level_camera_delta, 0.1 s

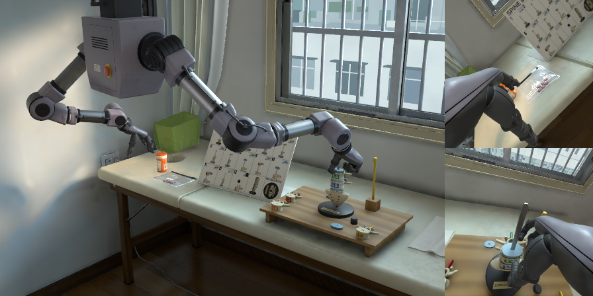R 409 656 1768, -20 93 32, 89 3 46, 28, tips 15 17 108, 24 76 110, 5 43 74, -11 40 66, -27 38 59. L -369 721 2219, 0 100 0, -80 0 -61, 96, tips 15 12 123, 26 -105 124, 5 -106 125, -16 -106 122, -40 -102 103. Base. Camera 866, 0 30 95, 100 1 0

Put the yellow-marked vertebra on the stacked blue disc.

R512492483500500500501t500500500i500500500m500500500r500500500l500500499 L500500500m500500500
